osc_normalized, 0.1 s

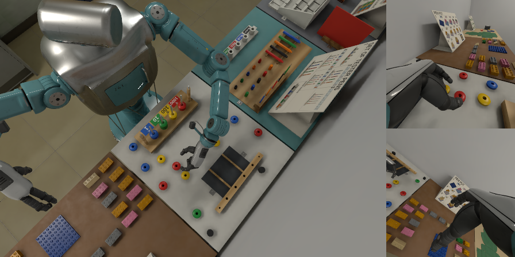R 393 -408 1218, 0 0 -100, 100 0 0, 96, tips 15 -12 123, 21 106 124, 4 106 125. L 558 -44 900, -43 -48 -76, -75 66 0, 28, tips 15 -17 124, 15 -77 125, 6 -44 74. Base. Camera 709 -135 1882, -22 21 -95, 68 73 1

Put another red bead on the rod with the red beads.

[0.000, 0.000, 0.000, 0.000, 0.000, 0.000, -1.00, 0.000, 0.000, 0.000, 0.000, 0.000, 0.000, 0.000, 0.000, 0.000, 0.006, -0.012, -0.041, -0.002, 0.000, 0.011, 0.41, 0.000, 0.000, 0.000, 0.000, 0.000, 0.000, 0.000, 0.000, 0.000, 0.000, 0.000, 0.000]
